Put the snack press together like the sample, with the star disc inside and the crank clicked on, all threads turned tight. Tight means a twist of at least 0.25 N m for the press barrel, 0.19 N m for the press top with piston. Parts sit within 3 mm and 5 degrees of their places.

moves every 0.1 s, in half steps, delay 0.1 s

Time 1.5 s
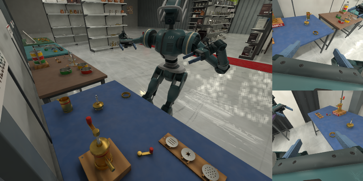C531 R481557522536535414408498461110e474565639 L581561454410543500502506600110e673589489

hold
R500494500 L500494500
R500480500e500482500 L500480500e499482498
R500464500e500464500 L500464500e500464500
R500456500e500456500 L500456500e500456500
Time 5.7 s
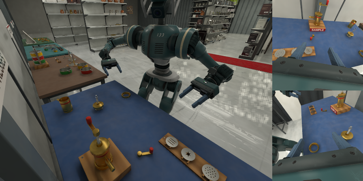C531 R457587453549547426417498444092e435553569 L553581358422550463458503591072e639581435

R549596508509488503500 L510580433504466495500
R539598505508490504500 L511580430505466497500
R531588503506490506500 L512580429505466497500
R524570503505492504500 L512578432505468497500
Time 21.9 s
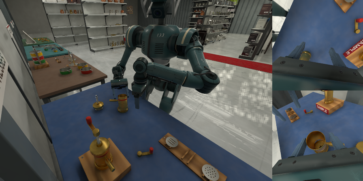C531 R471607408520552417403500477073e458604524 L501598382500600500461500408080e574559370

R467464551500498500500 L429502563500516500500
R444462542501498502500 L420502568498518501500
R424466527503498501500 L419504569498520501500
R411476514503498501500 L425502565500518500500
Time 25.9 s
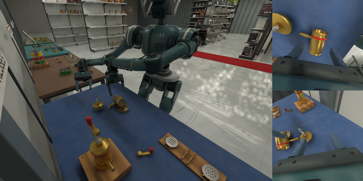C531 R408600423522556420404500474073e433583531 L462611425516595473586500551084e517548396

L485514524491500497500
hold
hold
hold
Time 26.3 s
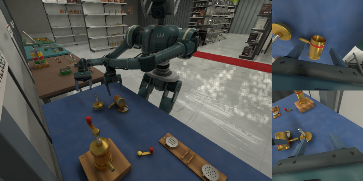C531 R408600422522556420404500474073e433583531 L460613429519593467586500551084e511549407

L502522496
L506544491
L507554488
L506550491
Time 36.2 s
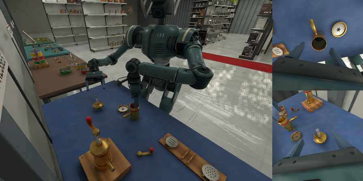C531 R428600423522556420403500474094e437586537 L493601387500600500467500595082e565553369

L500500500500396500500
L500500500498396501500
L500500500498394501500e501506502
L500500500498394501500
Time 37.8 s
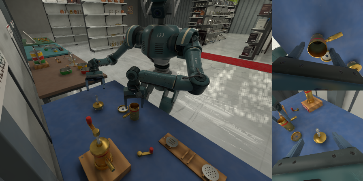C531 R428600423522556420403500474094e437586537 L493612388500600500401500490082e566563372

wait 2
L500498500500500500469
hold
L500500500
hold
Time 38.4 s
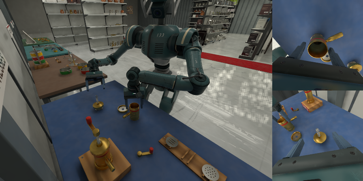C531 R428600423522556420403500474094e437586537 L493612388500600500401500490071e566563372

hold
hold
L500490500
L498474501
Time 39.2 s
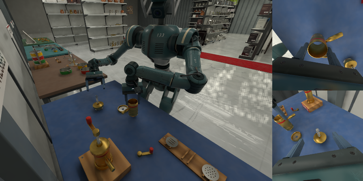C531 R428600423522556420403500474094e437586537 L489604392500600500401500484059e561560372

L422494567500464500500
L420500568500464500500
L428508561498468501500
L441518549499474503500
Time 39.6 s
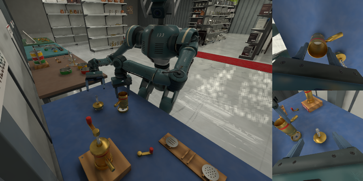C531 R428600423522556420403500474094e437586537 L473602406501600500409501459059e541561380

L462518533499460503500
L486510514499428503500
L497502502500428500500
L500498500500462500500
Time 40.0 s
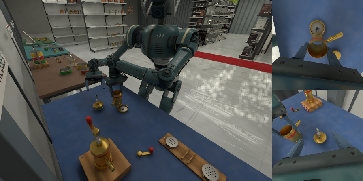C531 R428600423522556420403500474094e437586537 L464605413500600499429500429059e533564387

hold
hold
hold
L512500489500500500500
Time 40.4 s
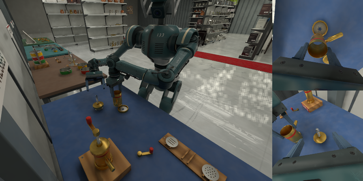C531 R428600423522556420403500474094e437586537 L464605413500600500442500419059e533565388

L524502482
L533504478500498500500
L535504477
L529504478500498500500
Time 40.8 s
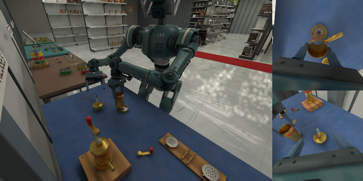C531 R428600423522556420403500474094e437586537 L468606410500600500443500418059e537566385

L520504484
L512506492
L503508498
L502508499
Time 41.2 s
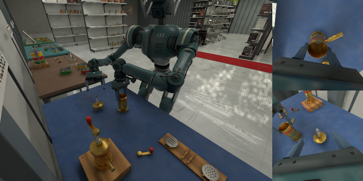C531 R428600423522556420403500474094e437586537 L473607406500600500443500418059e543567382

L500508500
hold
hold
hold
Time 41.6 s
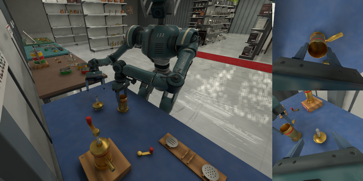C531 R428600423522556420403500474094e437586537 L473609406500600500443500418059e543568383

L500506500500516500500
L500512500500536500500
L502512499500568500500
L502512499500596500500
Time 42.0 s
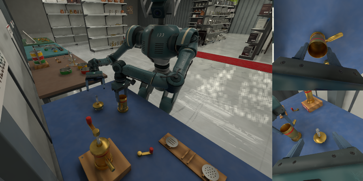C531 R428600423522556420403500474094e437586537 L473609406500600500433500425059e543567382

L502512499499608498500
L502512499499612498500
L502512499499612498500
L502512499499612498500
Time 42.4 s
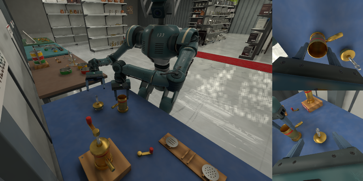C531 R428600423522556420403500474094e437586537 L473609407500600500400500492059e543562380

L503512498499612498500
L503512498499612498500
L503512498499612498500
L503512498499612498500
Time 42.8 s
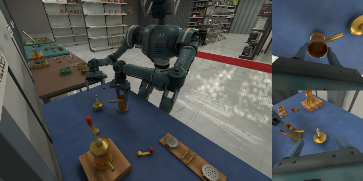C531 R428600423522556420403500474094e437586537 L473609407499600500428499569059e543558378

L503512498498612497500
L503512498498610497500
L503512498498610497500
L503512498498612497500
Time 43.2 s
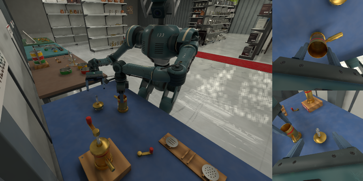C531 R428600423522556420403500474094e437586537 L473609407499600500502500600059e542554377

L503512498498612497500
L503512498499612498500
L503512498499612498500
L503512498499612498500
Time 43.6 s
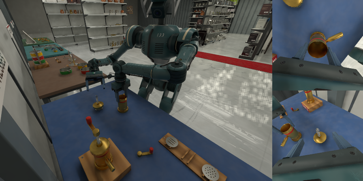C531 R428600423522556420403500474094e437586537 L473609407499600500575500566059e542550376

L503512498499612498500
L503512498499612498500
L503512498498612497500
L503512498498612497500
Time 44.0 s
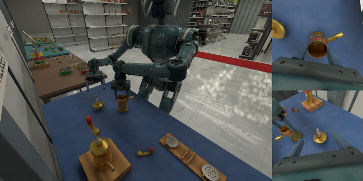C531 R428600423522556420403500474094e437586537 L473609407499600500599501488059e541548376

L503512498499612498500
L503512498498612497500
L505510497498612497500
L505510497498612497500
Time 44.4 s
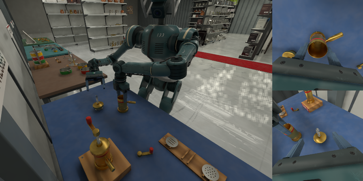C531 R428600423522556420403500474094e437586537 L473609407499600500558501418059e541545376

L505510497498612497500
L505510497498604497500
L505510497498566497500
hold
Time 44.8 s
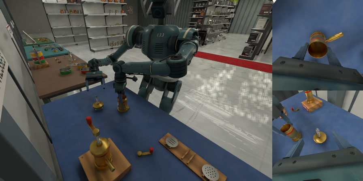C531 R428600423522556420403500474094e437586537 L473609407499600501481501402059e541543376

hold
hold
L505512497498500497513
hold
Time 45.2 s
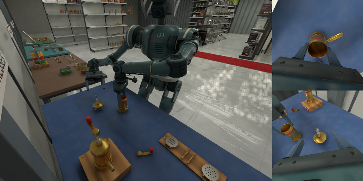C531 R428600423522556420403500474094e437586537 L473609407499600501471500404059e540543376

hold
hold
L500496500498492501500
L500492500498476501500
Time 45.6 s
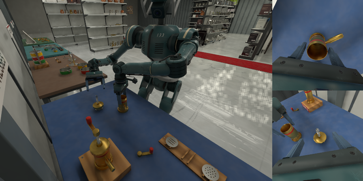C531 R428600423522556420403500474094e437586537 L473611406500600500471500404072e540544376

L500490500500448500500
L500494500500416500500
L500500500500396500500
L500502500498392501500
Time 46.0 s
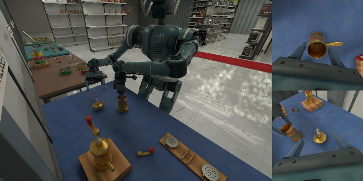C531 R428600423522556420403500474094e437586537 L473609406500600500519500402072e540544376

L500500500498390501500
L500500500499388503500
L500500500499390503500
L500500500500390500500
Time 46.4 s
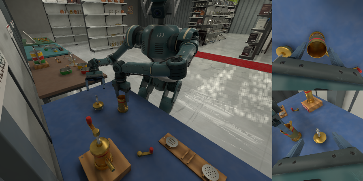C531 R428600423522556420403500474094e437586537 L473609406500600500585500448072e541546376

L500500500500390500500
L500500500498388501500
L500500500499390503500
L498500501499390503500
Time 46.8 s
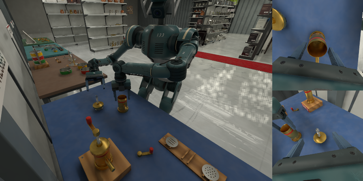C531 R428600423522556420403500474094e437586537 L473609406500600499596500528072e541548376

L500500500500388500500
L500500500500390500500
L500500500498390501500
L500500500498390501500
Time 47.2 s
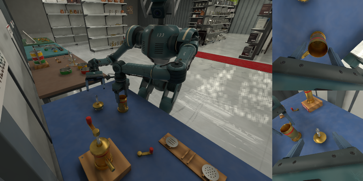C531 R428600423522556420403500474094e437586537 L473609406500600500544500590072e542551377

L498500501499390503500
L498502501501388502500
L500500500500388500500
L500500500500390500500
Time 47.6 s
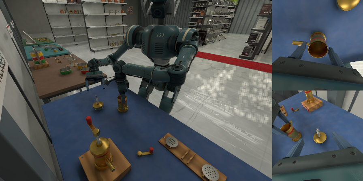C531 R428600423522556420403500474094e437586537 L473609406500600500463500593072e542554377

L500500500498390501500
L500500500498390501500
L498500501500390500500
L500500500500390500500
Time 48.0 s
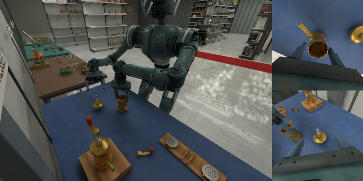C531 R428600423522556420403500474094e437586537 L473609406500600500406500535072e542557378

L500500500498390501500
L501500502498390501500
L500500500501388502500
L500500500501388502500
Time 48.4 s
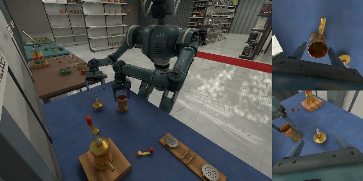C531 R428600423522556420403500474094e437586537 L473609406500600500411500455072e543562380

L500500500500414500500
L498500501500460500500
hold
L500500500
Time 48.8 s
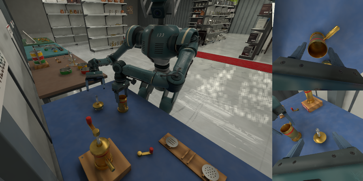C531 R428600423522556420403500474094e437586537 L473610406500600500444500417072e543565381

hold
L500500500500500500478
hold
hold
hold
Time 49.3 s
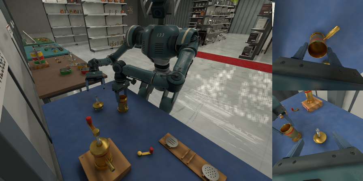C531 R428600423522556420403500474094e437586537 L473610406500600500444500417059e543565381

hold
hold
L500502500500508500500
L500508500500524500500
L500510500500552500500
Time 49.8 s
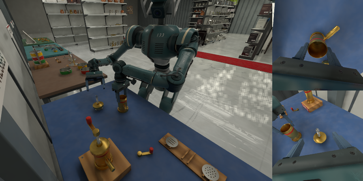C531 R428600423522556420403500474094e437586537 L473610406500600500442500419059e543565381

L500510500499584498500
L502510499499604498500
L502510499500612500500
L502510499499612498500
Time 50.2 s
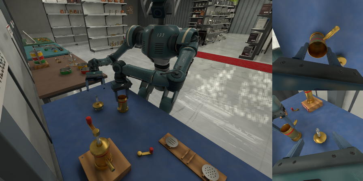C531 R428600423522556420403500474094e437586537 L473610406500600500408500462059e543562380

L503510501499612498500
L503510501501612497500
L503510501501612497500
L504510499501612497500
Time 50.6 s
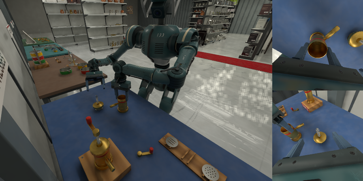C531 R428600423522556420403500474094e437586537 L473610406499600500410499543059e542557378

L504510499499612496500
L504510499498612497500
L504510499498612497500
L503510498498612497500
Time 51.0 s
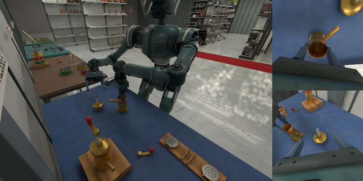C531 R428600423522556420403500474094e437586537 L473610407499600500471499596059e542554377

L503510498498612497500
L503510498498612497500
L505510497498612497500
L505510497499612498500
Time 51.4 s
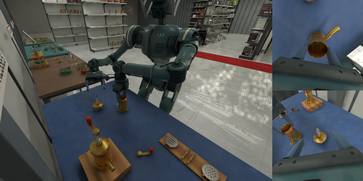C531 R428600423522556420403500474094e437586537 L473610407499600501552500586059e541550377

L505510497499612498500
L505510497499612498500
L505510497499612498500
L503510498499612498500
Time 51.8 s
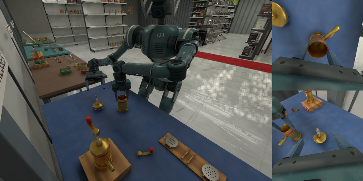C531 R428600423522556420403500474094e437586537 L473610407499600500598501519059e541548376

L502510496499612498500
L502510496499612498500
L502510496499610498500
L502510496499610498500
